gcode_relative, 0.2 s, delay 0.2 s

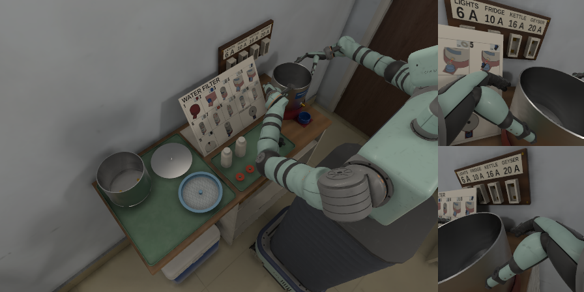R 540 -382 986, -7 82 -57, 100 6 -4, 81, tips 13 -10 103, 18 87 105, 4 90 105. L 529 -181 986, 2 -82 -57, -100 -6 4, 81, tips 12 11 103, 18 -90 104, 3 -90 106. Base. Camera 37 614 1870, 41 -37 -83, -66 -75 0

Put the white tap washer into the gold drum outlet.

T1 G91 G1 X0.0 Y1.0 Z0.4
T2 G91 G1 X0.2 Y0.3 Z0.1
